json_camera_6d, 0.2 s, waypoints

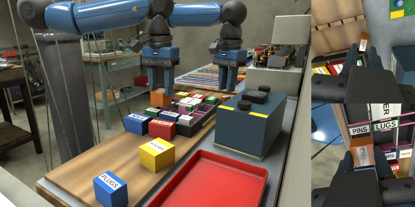R 16 -40 632, 3 94 34, 82 17 -54, 42. L 234 -54 715, 2 94 34, 52 28 -81, 23. Base. Camera 281, -3 -94 -34
{"right": {"position": [0.016, -0.040, 0.632], "rotation": [0.566, -0.295, 0.770, 0.824, 0.170, -0.541], "gripper": 0.042}, "left": {"position": [0.234, -0.054, 0.715], "rotation": [0.853, -0.194, 0.484, 0.521, 0.276, -0.808], "gripper": 0.023}, "base": [0.000, 0.000, 0.000]}

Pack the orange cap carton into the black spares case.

{"right": {"position": [0.016, -0.036, 0.634], "rotation": [0.567, -0.295, 0.769, 0.823, 0.170, -0.542], "gripper": 0.040}, "left": {"position": [0.235, -0.037, 0.720], "rotation": [0.862, -0.189, 0.470, 0.506, 0.280, -0.816], "gripper": 0.023}, "base": [0.000, 0.000, 0.000]}
